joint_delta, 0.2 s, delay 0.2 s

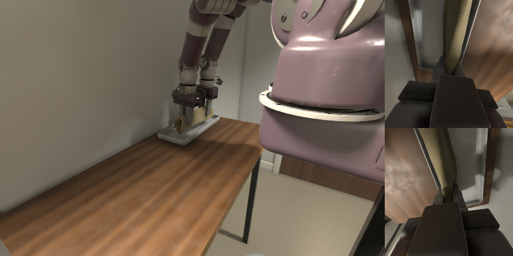R joints 6 50 20 84 3 23 -101, 512 -230 70, 7 1 -100, 100 4 7, 23. L joints -33 55 30 52 -5 40 -50, 503 -83 73, 8 1 -100, -100 -5 -8, 22. Torso joints 772. Base. Camera 42 458 351, 57 -72 -40, -79 -62 -1

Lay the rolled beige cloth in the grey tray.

R519528492468499506481491 L490559464446497526507490 B500500500
